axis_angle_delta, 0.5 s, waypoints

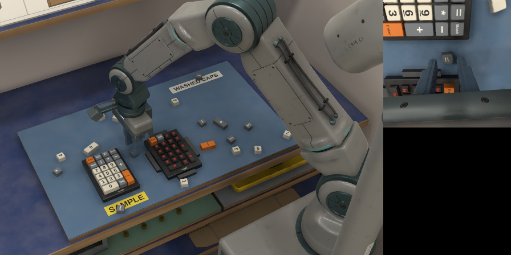R 511 235 53, 1 0 -100, 100 4 1, 28. Camera -366 642 1104, 58 -38 -72, -52 -85 3

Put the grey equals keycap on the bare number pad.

position: 0.1 0.0 -2.2; rotation: -0.29 0.81 0.51 0.1; gripper: 0.0
